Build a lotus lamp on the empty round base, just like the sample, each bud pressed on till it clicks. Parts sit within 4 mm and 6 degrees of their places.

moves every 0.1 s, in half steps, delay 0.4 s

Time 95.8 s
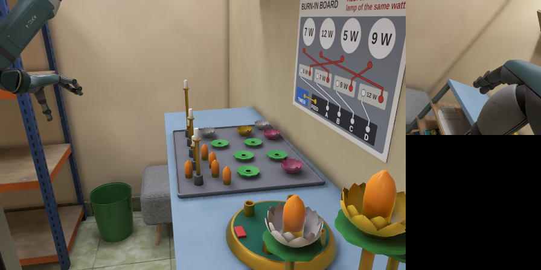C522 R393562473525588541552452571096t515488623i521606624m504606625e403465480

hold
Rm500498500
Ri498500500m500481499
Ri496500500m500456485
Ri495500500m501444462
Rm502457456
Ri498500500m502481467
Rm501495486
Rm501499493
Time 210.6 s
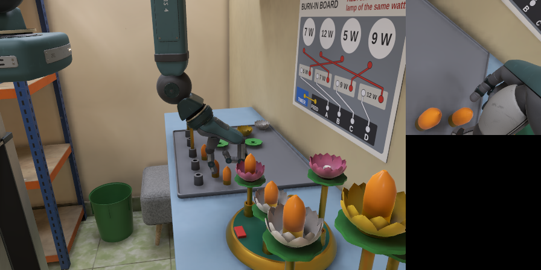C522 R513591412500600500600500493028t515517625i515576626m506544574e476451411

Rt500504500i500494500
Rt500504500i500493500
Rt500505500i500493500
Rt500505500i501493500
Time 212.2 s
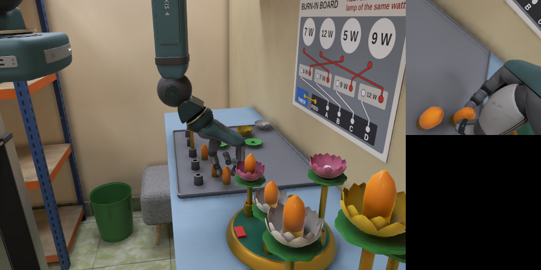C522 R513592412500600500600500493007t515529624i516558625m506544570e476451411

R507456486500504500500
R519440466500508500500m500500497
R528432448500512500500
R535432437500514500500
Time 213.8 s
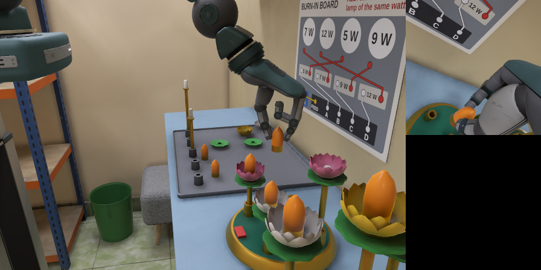C522 R538550370500600500594500466008t516529624i516559626m507545563e458428394

R520518461
R509520480
R501512494499500498500
R497506499
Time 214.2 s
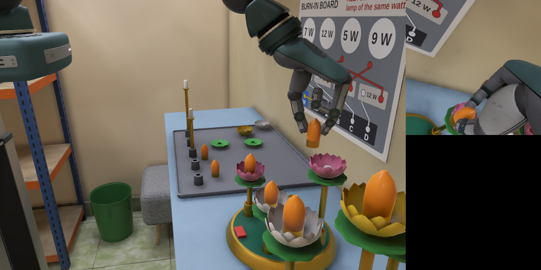C522 R547545354500600500591500459008t516529624i516559626m507545563e460433388

hold
hold
hold
hold
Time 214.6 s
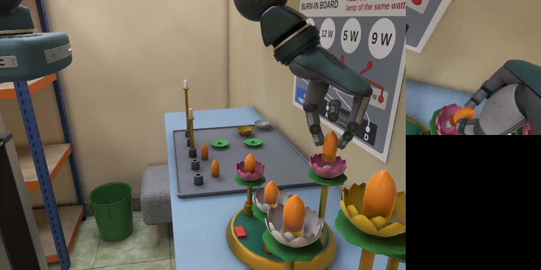C522 R548548352500600500591500459008t516529624i516559626m507545563e461435387

R500504500
R501510502
R501512502
R500510500
R500508500
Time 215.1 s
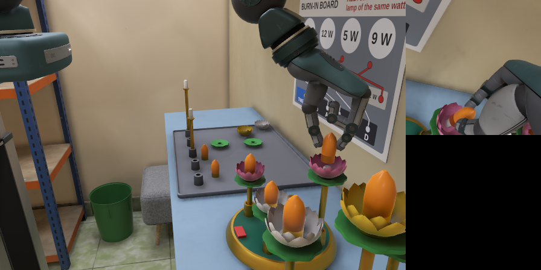C522 R548549352500600500591500459008t516529624i516559626m507545563e461436387

R500508500
R500510500
R500510500
R498510501
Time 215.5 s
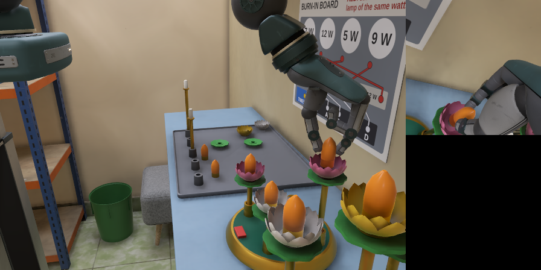C522 R548551352500600500591500459008t516529624i516559626m507545563e462437386

R498510501
R500508500
hold
R500506500
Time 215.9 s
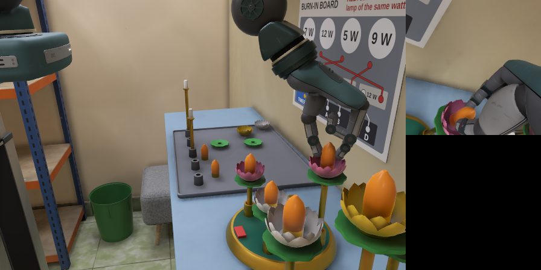C522 R548553352500600500591500459008t516529624i516559626m507545563e463438386

hold
hold
R500502500t501509498i501491497
R500500500t500501500i500499500
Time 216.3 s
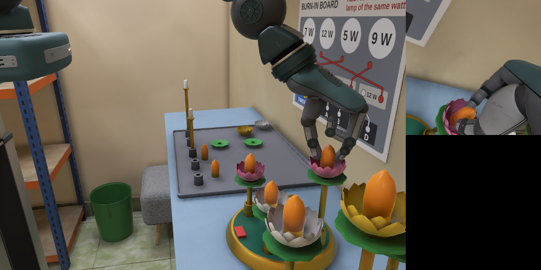C522 R548554352501600500591499459008t516529624i516559626m507545563e463439386

R500498500t500498500i500502500
R500494500t500496500i500504500
R499478503t500494500i500509500m500500502
R497462507t500494500i499509500m500499505
R484460530500496500500t499499500i499506500m500497506
R468466557500492500500t499502500m500498508
R456476576500490500500m500500506
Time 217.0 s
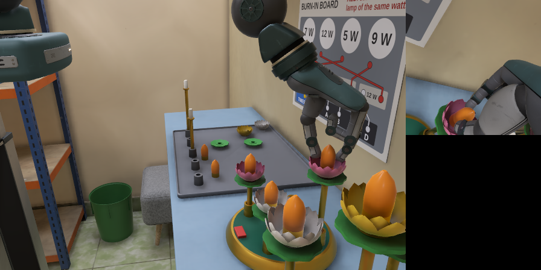C522 R548552352500600500591500459014t516525624i516563626m507545563e462437386

R452488588501488502500m500500503
R452496591501486502500m500500502
R451500594501486502500m500500502
R450504595501486502500
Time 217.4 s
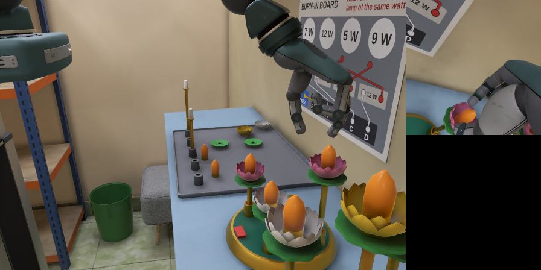C522 R541544363501600500593499463017t515524624i515569626m507543571e457427392

R450506595501484502500
R452508595501484502500
R452510595501482502500
R451510596501482502500
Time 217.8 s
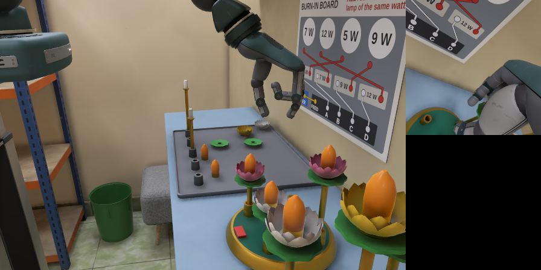C522 R530544383500600500596499473016t515525624i515569626m507543574e452420400

R451510596500480500500
R452512595500480500500
R452514595501478502500
R451516596501478502500
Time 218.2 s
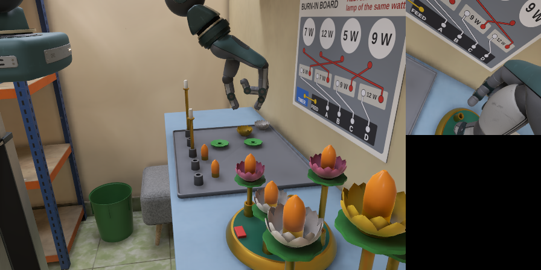C522 R519546403500600500599500487016t515525624i515569626m507543574e448416409

R451516596501476502500
R451518596501476502500
R451518596503474501500
R451522596502474499500
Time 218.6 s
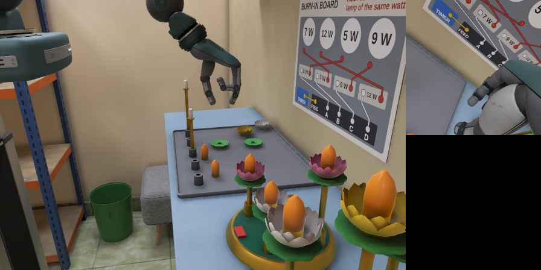C522 R508549422500600499600500503016t515525624i515569626m507543574e447414417

R453524590500474500500
R463524574501478502500
R471524555501486502500
R485518531503492501500
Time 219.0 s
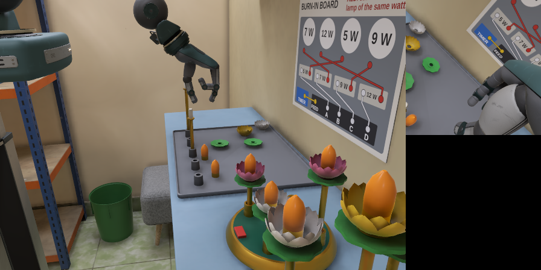C522 R496554444500600499597500525016t515525624i515569626m507543574e447415427

R494512513
hold
R501502502500500500500
hold
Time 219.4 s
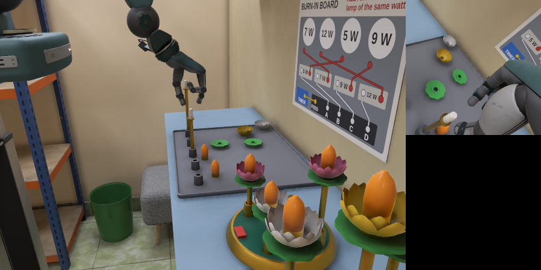C522 R491558453500600500594500534016t515525624i515569626m507543574e449418434

hold
R500510500t500505500i500494500
R500520500
R500528500i500493500
R500530500t500504500i500493500
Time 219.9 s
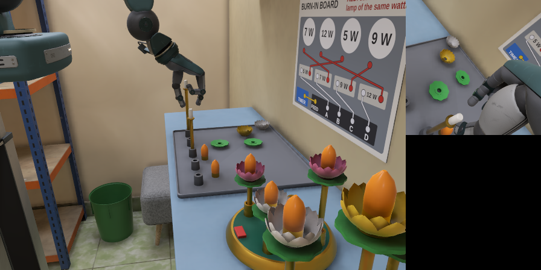C522 R491559454500600500594500534016t515525624i515569626m507543574e450419435

R500524500t500504500i501493500
R500516500t500504500i501493500
R500508500t500504500i501493499
Rt500502500
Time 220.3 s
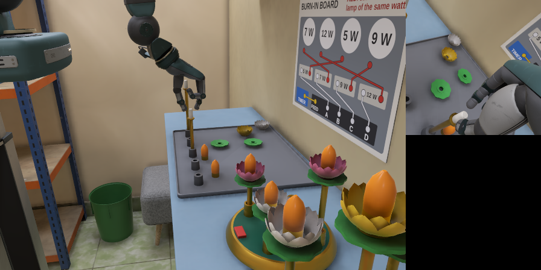C522 R491564454500600500594500534007t515530624i515562626m507543574e454424436

Rt500504499i500495498
Rt501508497i501492497m500500498
Rt501511496i502490496m500500497
Rm500500497
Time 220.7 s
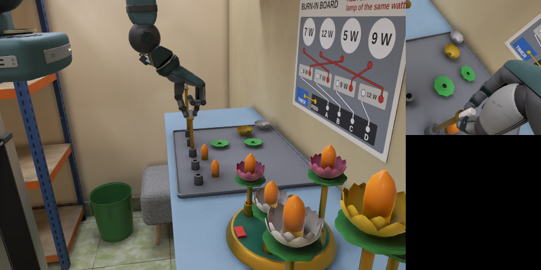C522 R491566454500600500594500534002t515532625i516556626m507543574e456426437

Rt501511497i502489496m500500497
Rm500500497
R500496500m500500497
R500474500
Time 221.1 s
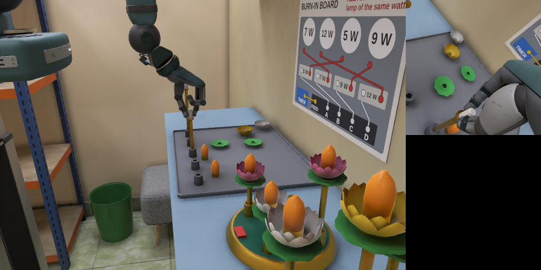C522 R491566454500600500594500534001t515533624i516555625m507543571e456426437

R501452497m500500497
R510444482500506500500
R525450465500512500500
R541460442500518500500m500500497
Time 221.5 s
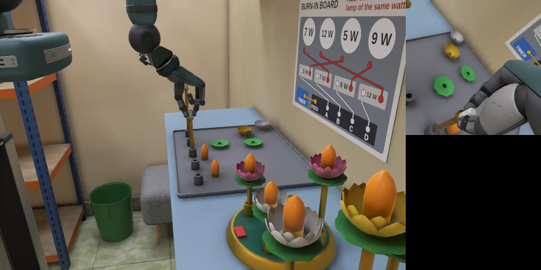C522 R491564454500600500594500534001t515533624i516555625m507543568e454424436

R554468422500524500500
R559474411500526500500
R560480406500526500500m500501499
R562484405500524500500
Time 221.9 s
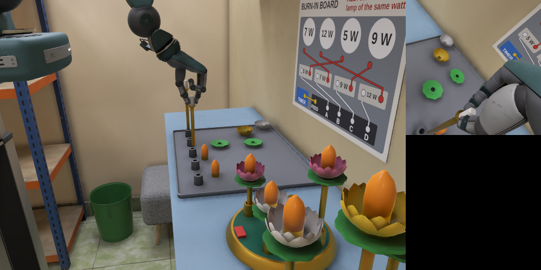C522 R496553447500600500597500526001t515533624i516555625m507543566e447416429

R562488405499524498500
R561492403499522498500
R561494403500522500500
R561494403500520500500
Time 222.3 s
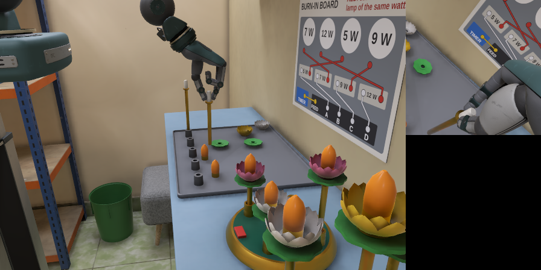C522 R507549430500600501600500509001t515533624i516555625m507544563e447414419

R561498403499518498500
R561500403499518498500
R561504403499516498500
R560510406499514498500
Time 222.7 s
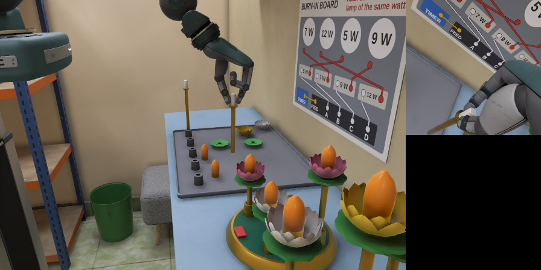C522 R521547411500600501600501492001t515533624i516555625m507544563e451417411

R555516412499514498500
R542524429500510500500
R527530454500506500500
R514524477
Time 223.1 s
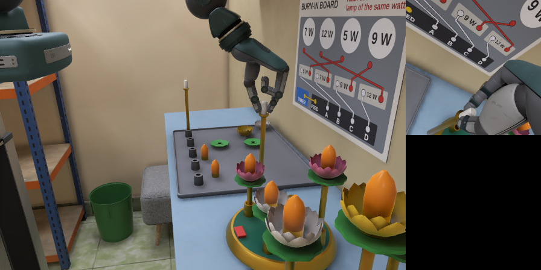C522 R536548388500600500597500478001t515533624i516555625m507544563e457424402

R505514492499500498500
hold
hold
hold
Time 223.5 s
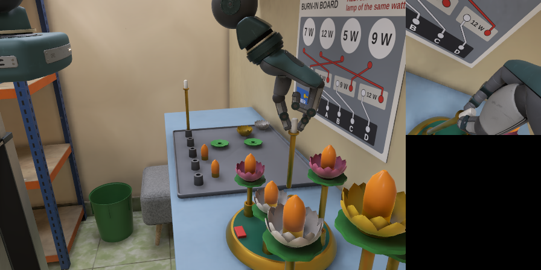C522 R543553378499600500596501472001t515533624i516555625m507544563e462431397

R499502498
R501506497t502511497i501490497m500501499
R503508498
R502510499
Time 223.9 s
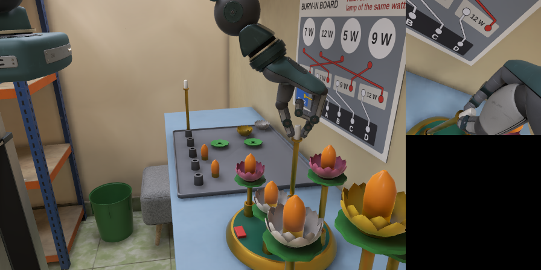C522 R543554377500600500596500472001t515533624i516555625m507544563e462432397

R500512500
R500512500
R497516499
R500498500500500500500
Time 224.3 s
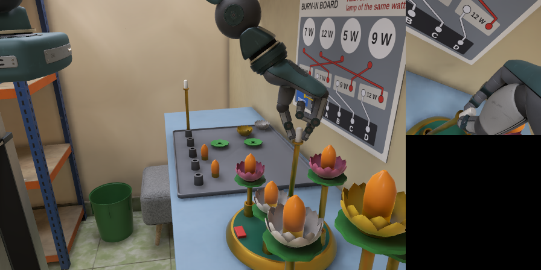C522 R544556377500600500596500472001t515534624i516556626m507545562e463433397

hold
R500498500
hold
hold
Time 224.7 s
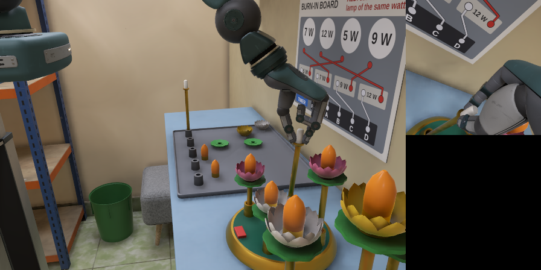C522 R544556377500600500596499472001t516534624i516556626m507545562e464434396

hold
R500492500
R500486500
R500488500
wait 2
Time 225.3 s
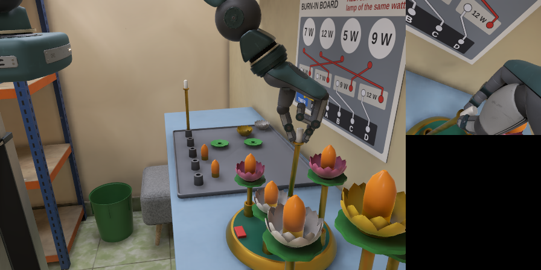C522 R544556377500600500596500472001t516534624i516556626m507545562e463433397

hold
R502502499
R504506499
R507508500
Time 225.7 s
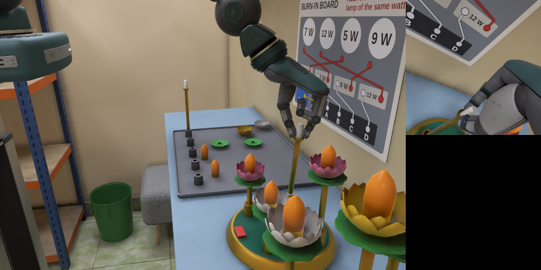C522 R544554377500600500596500472001t516534624i516556626m507545562e463432397

R506508501
R503510501
R500510500
R498510501
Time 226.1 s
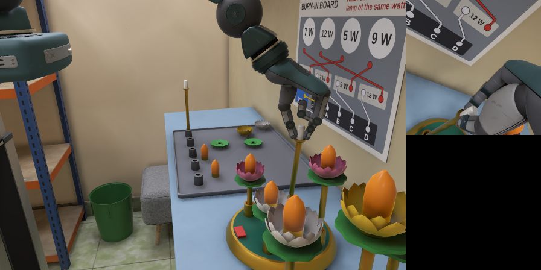C522 R545555377500600500596500472001t516534624i516556626m507545562e463433397

R498510501
R496510501
R496510501
R494510502
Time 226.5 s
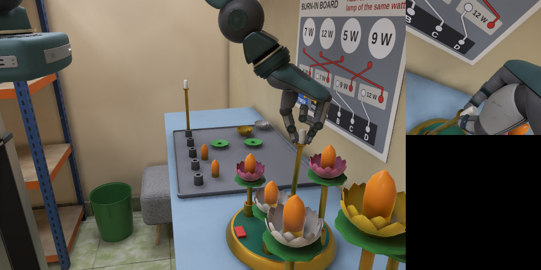C522 R545558377500600500596500472001t516534624i516556626m507545562e465435396

R494510502
R496510501
R496510501
R496510501
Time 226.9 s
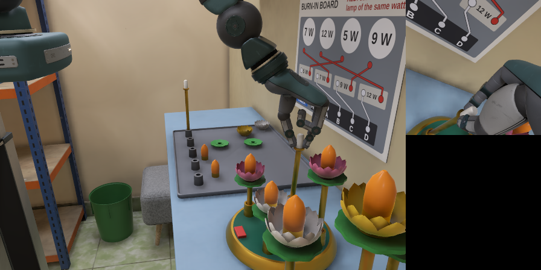C522 R544560377500600500596500472001t516534624i516556626m507545562e465436396

R497510499
R498506501
hold
R500500500
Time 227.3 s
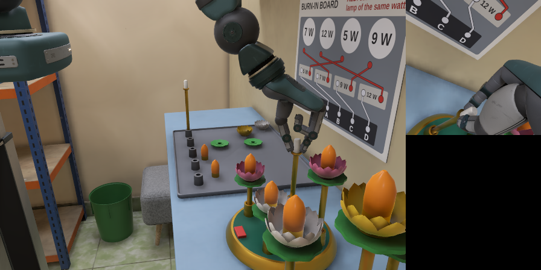C522 R543562377500600500596500472001t516534624i516556626m507545562e466437396

hold
Rt500508498i502490497
Rt500504499i501496499
R500498500t500499500i500501500
Rt500498500i499503500
R500496500t500496500i499505500
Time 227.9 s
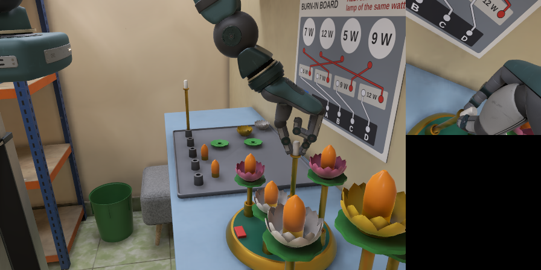C522 R543563377500600500596500472001t516534624i516556626m507545562e466438396

R500482500t500486500i499517499m500499504
R500468500t500475500i499526499
R494474516500498500500t500471500i499531499m499499508
R487492539501494502500t500482500i500521500
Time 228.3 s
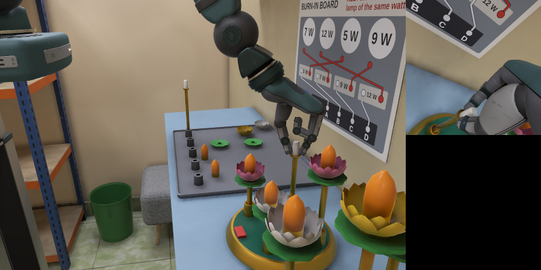C522 R543562377500600500596500472005t515532624i516558626m507545562e466437396

R480506565500488500500m500500506
R472518585500484500500m500500504
R468526594500484500500
R469528599501482502500
